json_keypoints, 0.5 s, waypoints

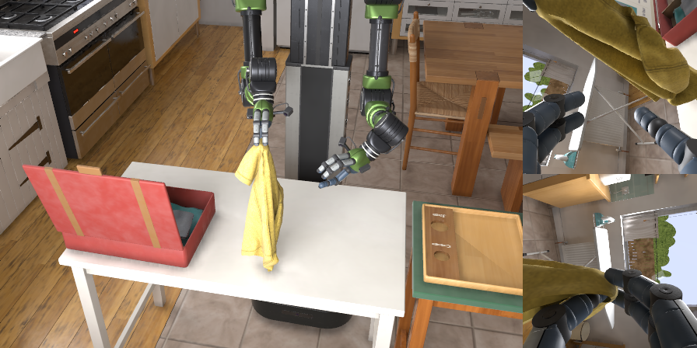R 670 -46 456, 95 17 -24, 25 -1 97, 0, tips 0 -5 146, 12 3 147, -12 4 148. L 620 124 328, 63 -74 -24, -41 -6 -91, 49, tips 0 34 145, 12 -33 147, -12 -33 146. Base. Camera 1936 265 1232, -80 -20 -56, -23 97 -1
{"right": {"points": [555.8, -66.4, 485.4, 667.9, -45.6, 446.7, 672.9, -45.8, 466.1], "thumb": [0.0, -5.1, 145.6], "index": [11.5, 3.5, 146.5], "middle": [-11.5, 4.0, 147.7]}, "left": {"points": [544.1, 213.0, 356.2, 605.5, 122.2, 296.2, 634.0, 126.2, 359.5], "thumb": [0.0, 33.6, 145.1], "index": [11.5, -33.1, 146.6], "middle": [-11.5, -32.9, 146.4]}, "base": [0.0, 0.0, 0.000]}

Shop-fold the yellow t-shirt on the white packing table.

{"right": {"points": [556.0, -66.6, 485.5, 668.1, -45.8, 446.8, 673.1, -46.1, 466.2], "thumb": [0.0, 26.5, 124.5], "index": [11.5, -20.4, 132.2], "middle": [-11.5, -23.9, 131.2]}, "left": {"points": [506.9, 217.8, 318.4, 561.8, 113.3, 277.6, 610.2, 147.6, 314.6], "thumb": [0.0, 33.8, 145.1], "index": [11.5, -33.4, 146.7], "middle": [-11.5, -33.3, 146.4]}, "base": [-0.3, 0.0, 0.000]}
